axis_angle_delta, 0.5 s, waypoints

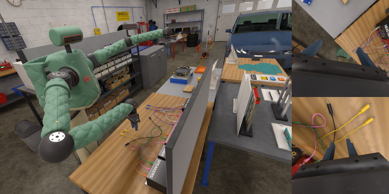R 538 -262 102, 0 0 -100, -68 74 -1, 36. L 838 494 469, -1 0 -100, 18 -98 0, 110. Base. Camera 755 -1054 814, -12 86 -49, 99 8 -10

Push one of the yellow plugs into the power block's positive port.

right position: -10.1 2.3 -1.8; rotation: 0.00 0.01 -1.00 51.2
left position: 0.0 0.0 0.0
base: 0.0 0.0 0.0
